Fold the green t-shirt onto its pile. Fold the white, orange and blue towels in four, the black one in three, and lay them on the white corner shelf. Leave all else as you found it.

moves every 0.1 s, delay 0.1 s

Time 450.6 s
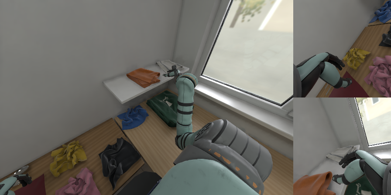C540 R532570389435536567570494572032t513517605i518562605m503562605e550620306 L392619262500600500547500411036t513485604i517436605m503437605e376559173 E460540

R504498493508494487500
R504497493508494487500e528499489
R503497493508494487500
R503498494509494487500
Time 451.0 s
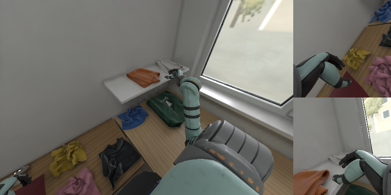C540 R534570386437542565559471575032t513517605i518562605m503562605e561620301 L392619262500600500547500411036t513485604i517436605m503437605e376559174 E460540

R503498495509494487500
R503498495508495487500
R502498496508495487500
R501498497509494487500
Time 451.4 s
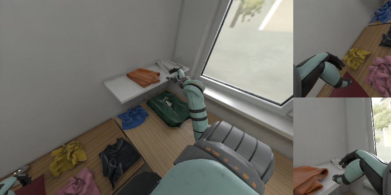C540 R535569384441546566544451575032t513517605i518562605m503562605e571619296 L392618262500600500547500411036t513485604i517436605m503437605e376559174 E460540

R500498497509494486500
R500498497508494487500
R499498498507492487500
R499499498506491487500
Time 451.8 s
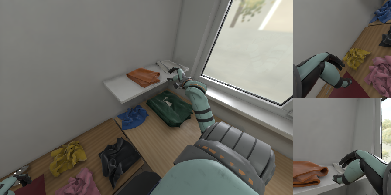C540 R535569383445550567525434571032t513517605i518562605m503562605e580615292 L392618262500600500547500411036t513485604i517436605m503437605e376559174 E460540

R499500498506491488500
R499500498507491488500
R499501498507491487500
R498501498506491487500
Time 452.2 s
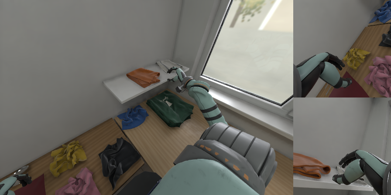C540 R534570382446555564502424565032t513517605i518562605m503562605e592607291 L392618262500600500547500411036t513485604i517436605m503437605e376559174 E460540

R498501498506492488500
R498501498506492488500
R498501498506492488500
R499501498505493490500
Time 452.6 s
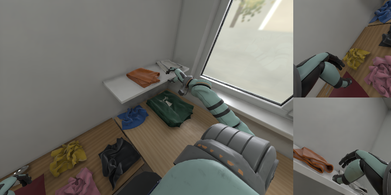C540 R533571382450559563478421557032t513517605i518562605m503562605e603595290 L392618262500600500547500411036t513485604i517436605m503437605e376559174 E460540

R499501499504495493500
R499500499503496495500
R499499499501498497500
hold
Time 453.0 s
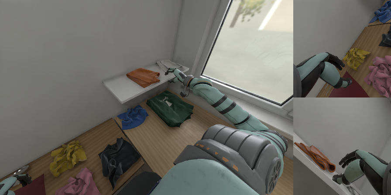C540 R533572381452561563463421549032t513517605i518562605m503562605e608585290 L392618262500600500547500412036t513485604i517436605m503437605e376559174 E460540

hold
hold
hold
R497499497500501500500
R492499494500502500500
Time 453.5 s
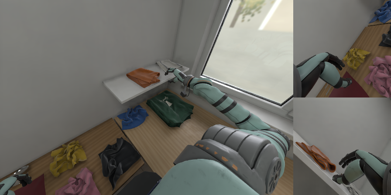C540 R532572381452562563463421549032t513517605i518562605m503562605e609584290 L392618262500600500547500411036t513485604i517436605m503437605e376559174 E460540

R487500492500503500500
R484501492500505500500
R482500492500506500500
R481500493500505500500
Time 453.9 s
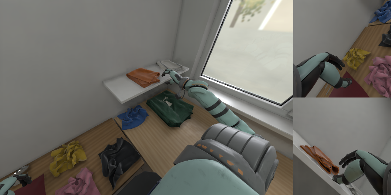C540 R527573378456562565466421551032t513517605i518562605m503562605e602595291 L392618262500600500547500412036t513485604i517436605m503437605e376559174 E460540

R482501494
R482501496
R483501500
R485501504
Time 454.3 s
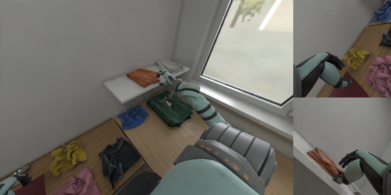C540 R518574377458562567468421552032t513517605i518562605m503562605e593603295 L392618262500600500547500412036t513485604i517436605m503437605e376559174 E460540

R489500506500500500500
R494499506
R498499503
R500499500
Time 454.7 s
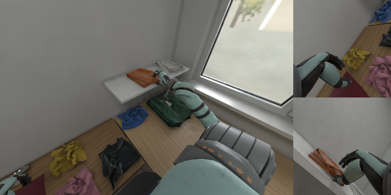C540 R514575379458562567468421552032t513517605i518562605m503562605e589606299 L392619262500600500547500411036t513485604i517436605m503437605e376559173 E460540

hold
hold
R498498502
R496497505
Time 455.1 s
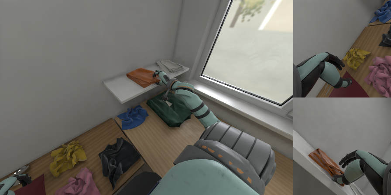C540 R514575380458562567468421552032t513517605i518562605m503562605e588606300 L392618262500600500547500411036t513485604i517436605m503437605e376559174 E460540

R497495504
R499494501
R500493500
R500492500
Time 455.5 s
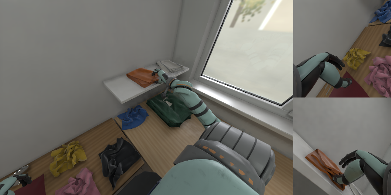C540 R513573381458562567468421552032t513517605i518562605m503562605e587605302 L392619262500600500547500412036t513485604i517436605m503437605e376559173 E460540

R500492501
R500492502
R500494501
hold
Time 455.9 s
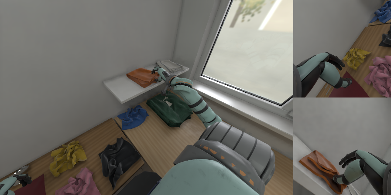C540 R512570382458562567468421552032t513517605i518562605m503562605e587603305 L392618262500600500547500412036t513485604i517436605m503437605e376559174 E460540

hold
R501499498
R502499497
R502499497
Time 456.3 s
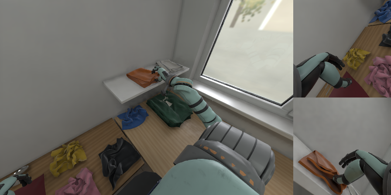C540 R512570382458562567468421552032t513517605i518562605m503562605e587603305 L392618262500600500547500412036t513485604i517436605m503437605e376559173 E460540

R501499497
R501499497
hold
hold
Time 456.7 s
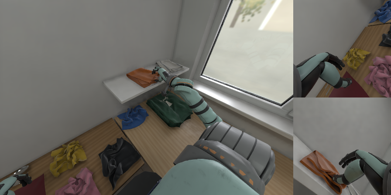C540 R513570381458562567468421552032t513517605i518562605m503562605e588603304 L392618262500600500547500411036t513485604i517436605m503437605e376559174 E460540

hold
R500497501
R499496503
R498496505
R498495506
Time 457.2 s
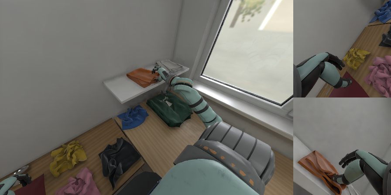C540 R512570382458562567468421552032t513517605i518562605m503562605e587603305 L392618262500600500547500412036t513485604i517436605m503437605e376559174 E460540

R498495506
R498496506
R497497507
R497497507
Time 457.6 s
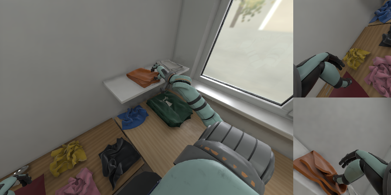C540 R511569386458562567468421552032t513517605i518562605m503562605e586602308 L392618262500600500547500412036t513485604i517436605m503437605e376559173 E460540

hold
R500498500
hold
hold
R501499498t500504500i500498500m500498500
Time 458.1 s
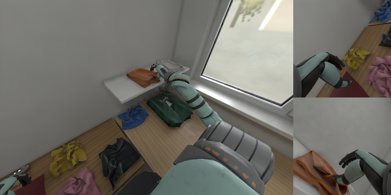C540 R510568387458562567468421552032t513517605i518562605m503562605e585601310 L392618262500600500547500411036t513485604i517436605m503437605e376559173 E460540

R501500498t500506500i500496500m500495500
R501500498t500506500i500496500
R501500498t500505500i500496500m500495500
R502500498t500505500i500496500m500495500
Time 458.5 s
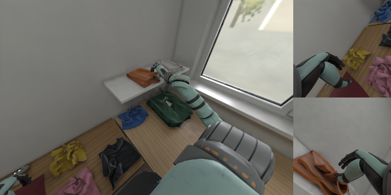C540 R511569387458562567468421552022t513522605i518558605m503557605e585602309 L392618262500600500547500411036t513485604i517436605m503437605e376559173 E460540

R502500497t500504500i500496500m500495500
R501500497t500505500i500496500m500495500
R501501498t500505500i500496500m500495500
R501501498t500505500i500496500m500495500
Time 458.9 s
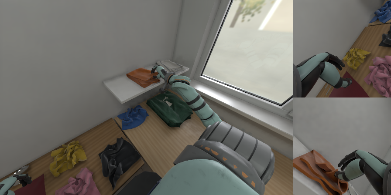C540 R511570386458562567468421552012t513528605i518553605m503551605e586602308 L392618262500600500547500412036t513485604i517436605m503437605e376559174 E460540

R501500498t500505500i500495500m500495500
R502500498t500505500i500495500m500495500
Rt500505500i500495500m500495500
R501499498t500506500i500495500m500495500
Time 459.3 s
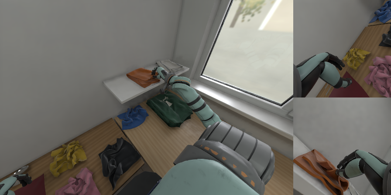C540 R512571386458562567468421552000t513533605i518547605m503545605e586603307 L392618262500600500547500411036t513485604i517436605m503437605e376559173 E460540

Rt500506500i500495500m500495500
Rt500506499i500494499m500495500
Rt500505499i500493498
Rt500509497i499495498m500498498
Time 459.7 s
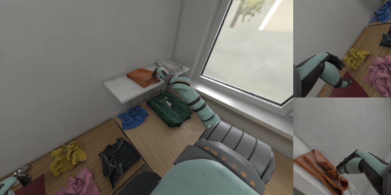C540 R512571386458562567468421552000t513536606i518544606m503540606e586603307 L392618262500600500547500412036t513485604i517436605m503437605e376559174 E460540

Rt501514495i499492497m501496497
Rt502519493i498490496m501495497
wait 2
Ri499488495
hold
R500499498
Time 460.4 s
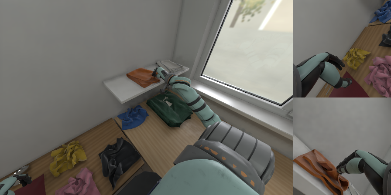C540 R512571386458562567468421552000t512540605i518544606m504540605e586603307 L392618262500600500547500412036t513485604i517436605m503437605e376559174 E460540

R500499496
R499499493
R498499490
R496500488
